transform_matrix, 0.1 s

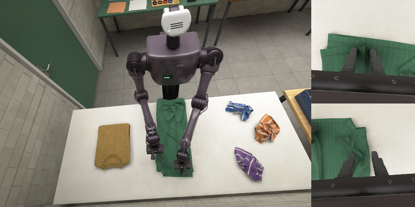R 559 -149 931, 37 0 -93, 1 -100 0, 35. L 656 25 827, 41 0 -91, 0 -100 0, 25. Base. Camera 692 -66 2014, -45 -6 -89, 3 100 -9
right matrix: 0.928 0.005 0.373 0.559 0.004 -1.000 0.004 -0.149 0.373 -0.003 -0.928 0.931; gripper: 0.035
left matrix: 0.914 -0.005 0.407 0.656 -0.003 -1.000 -0.005 0.025 0.407 0.003 -0.914 0.827; gripper: 0.025
base: 0.000 0.000 0.000

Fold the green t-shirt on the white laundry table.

right matrix: 0.928 0.005 0.373 0.559 0.004 -1.000 0.004 -0.149 0.373 -0.002 -0.928 0.931
left matrix: 0.913 -0.005 0.407 0.655 -0.003 -1.000 -0.005 0.025 0.407 0.003 -0.913 0.829
